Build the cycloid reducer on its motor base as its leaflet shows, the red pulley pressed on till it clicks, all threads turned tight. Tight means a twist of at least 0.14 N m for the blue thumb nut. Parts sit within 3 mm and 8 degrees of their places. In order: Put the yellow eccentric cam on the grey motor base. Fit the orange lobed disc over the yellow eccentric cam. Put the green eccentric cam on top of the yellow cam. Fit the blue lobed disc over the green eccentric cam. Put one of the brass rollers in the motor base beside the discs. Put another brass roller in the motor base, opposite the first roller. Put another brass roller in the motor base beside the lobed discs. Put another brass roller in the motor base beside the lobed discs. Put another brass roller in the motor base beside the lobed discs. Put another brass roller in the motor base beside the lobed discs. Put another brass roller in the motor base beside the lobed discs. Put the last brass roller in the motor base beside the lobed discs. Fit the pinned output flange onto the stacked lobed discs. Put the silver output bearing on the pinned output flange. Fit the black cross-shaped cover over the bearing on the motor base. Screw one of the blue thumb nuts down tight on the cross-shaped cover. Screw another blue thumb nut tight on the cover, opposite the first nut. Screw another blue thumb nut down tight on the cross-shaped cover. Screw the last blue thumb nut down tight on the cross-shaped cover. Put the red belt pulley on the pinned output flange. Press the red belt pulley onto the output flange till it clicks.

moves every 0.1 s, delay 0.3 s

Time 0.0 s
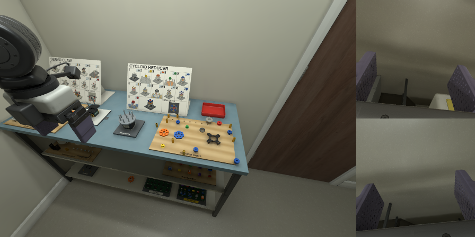C541 R616573256500600500598500480094e638537178 L437558300500600500598500480094e371528255 E512541

hold
B500500497
B500499490
B500498480
B500497470
B500496461
B500496452
B501495444
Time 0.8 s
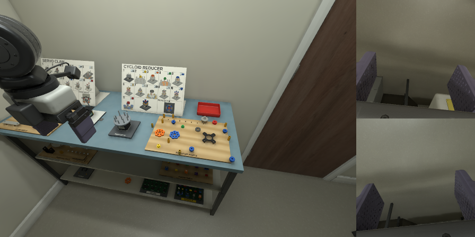C540 R615569259500600500597500477094e635534181 L438555309500600500597500477094e371525265 E512541

B501494437
B501493432
B501493427
B502492423
B503492421
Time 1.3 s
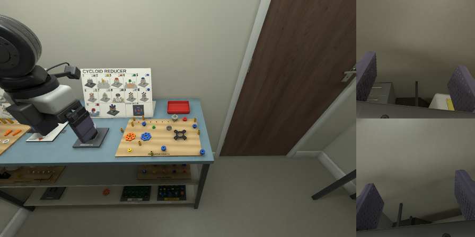C541 R617573258500600500597500477094e637538183 L440559307500600500597500477094e370529261 E512541

B503493421
B503493421
B504493422
B504494425
B504494430
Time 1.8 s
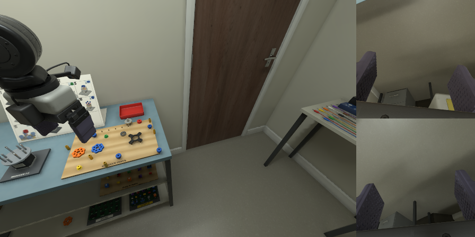C540 R619573258500600500597500477094e639538183 L442559307500600500597500477094e372529259 E512541

B504495435
B504496441
B504497449
B503497456
B502497465
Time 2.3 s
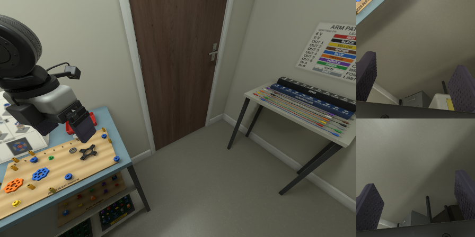C541 R620573258500600500598500478094e640538183 L442559305500600500598500478094e373529258 E512541

B502499475
B501500485
hold
hold
hold
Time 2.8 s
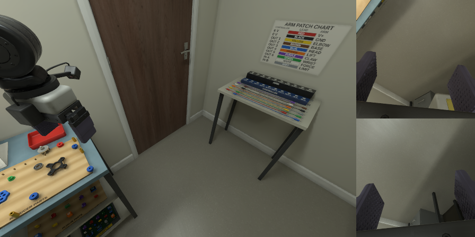C541 R617575260500600500598500479094e638540183 L439561307500600500598500478094e372531262 E512541

hold
hold
hold
E502500
E517499
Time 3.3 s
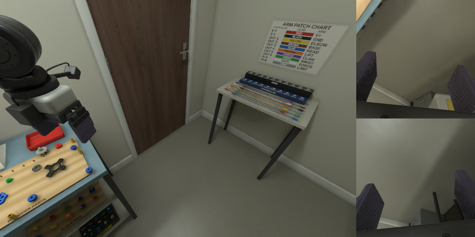C540 R617569259500600500598500481094e640534181 L439555302500600500598500480094e373525256 E512541

E544497
E577494
E608491
E632489
E646488
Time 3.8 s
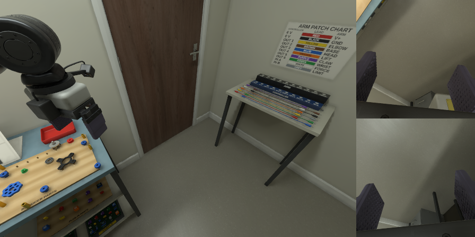C541 R620571255500600500597500474094e637535175 L445556310500600500597500474094e376526269 E518540

E649489
E642489
E624491
E596492
E561495
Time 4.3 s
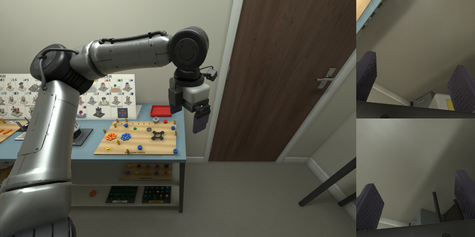C537 R606573171500600500557500418094e568538100 L506559326500600500557500418094e427529338 E564537

hold
hold
hold
hold
hold
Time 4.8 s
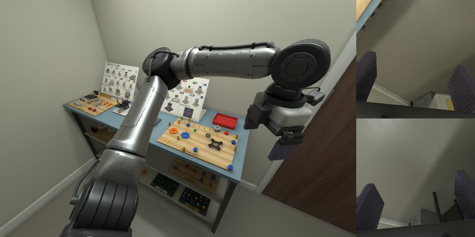C535 R568575130500600500512500401094e501539084 L553560313500600500512500401094e489530362 E584535

hold
L494501508500499500460
L487504517500497500460
L479514528500495500460
L472524536500493500500
L469530540500490500500
L468532541500489501460
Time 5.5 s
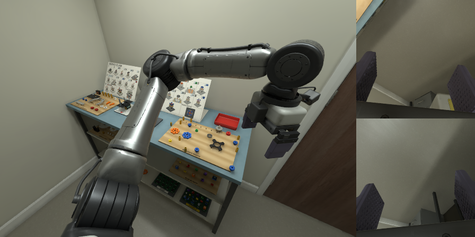C535 R566574129500600500511500401094e498539084 L551561316500600500513500401094e488533364 E584535

L469532542500488501460
L470530540501487500460
L478522528501490500466
L487513516500494501500
L493508511500496501500
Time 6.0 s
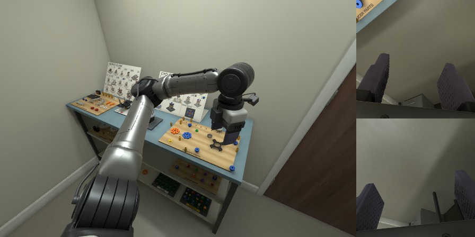C535 R566575129500600500511500401094e499539084 L533578340500600499533499406055e465566378 E584535

L494508511500497500500
Re499500500 L492508511501497500500e489510500
L491508510501496500500e488507499
L491508512501496500500e487508499
L490509513500496500500e485509499
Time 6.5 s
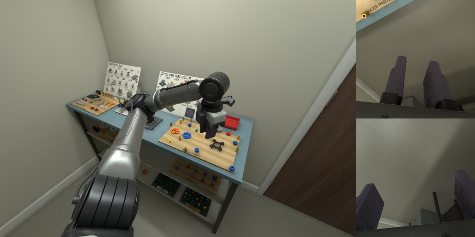C535 R566575129500600500511500401094e498539084 L527585348500600499542499409026e460575378 E584535

L483517522500492500500e472514497
L474528534500487500500e458516492
L468532541500485500500e449512488
L467532542500486500500e448500485
L468532542500486500500e453490484
